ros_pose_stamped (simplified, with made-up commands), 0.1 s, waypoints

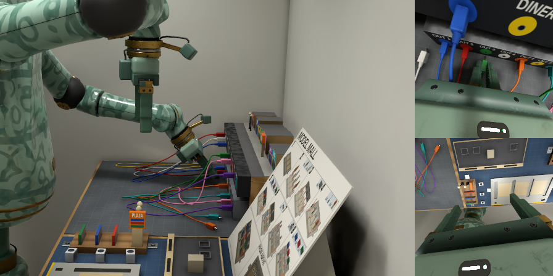R 325 -177 299, 0 0 -100, 0 -100 0, 110. L 572 345 33, 64 -9 -76, -15 -99 -1, 11. Base. Camera 222 -1349 539, 19 96 -23, 98 -18 3
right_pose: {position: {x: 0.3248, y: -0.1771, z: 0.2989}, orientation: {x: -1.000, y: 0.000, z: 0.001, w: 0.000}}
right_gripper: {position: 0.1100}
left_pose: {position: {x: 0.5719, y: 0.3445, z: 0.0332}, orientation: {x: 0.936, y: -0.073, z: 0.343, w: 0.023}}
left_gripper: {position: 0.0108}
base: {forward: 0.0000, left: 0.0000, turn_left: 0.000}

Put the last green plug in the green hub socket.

right_pose: {position: {x: 0.3244, y: -0.1767, z: 0.2989}, orientation: {x: -1.000, y: 0.000, z: 0.001, w: 0.000}}
left_pose: {position: {x: 0.5791, y: 0.3440, z: 0.0324}, orientation: {x: 0.936, y: -0.073, z: 0.344, w: 0.022}}
left_gripper: {position: 0.0000}
base: {forward: -0.0002, left: 0.0000, turn_left: 0.000}
